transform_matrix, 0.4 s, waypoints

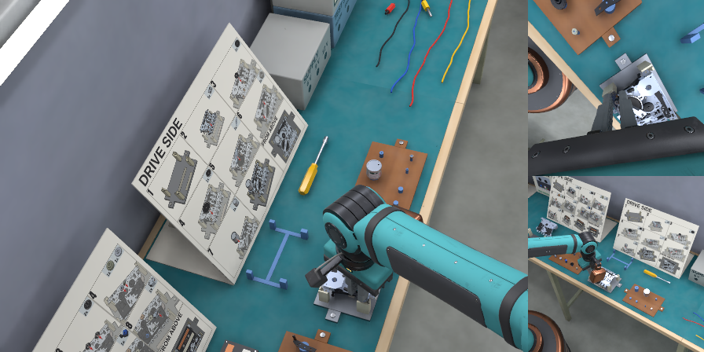R 553 -103 845, 0 0 -100, 100 -7 0, 12. Camera 178 419 2014, 45 -42 -79, -77 -63 -10
matrix: 0.066 0.998 -0.003 0.553 0.998 -0.066 -0.001 -0.103 -0.001 -0.003 -1.000 0.845; gripper: 0.012

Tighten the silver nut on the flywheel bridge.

matrix: -0.651 0.759 -0.002 0.548 0.759 0.651 -0.001 -0.104 0.001 -0.003 -1.000 0.845; gripper: 0.011
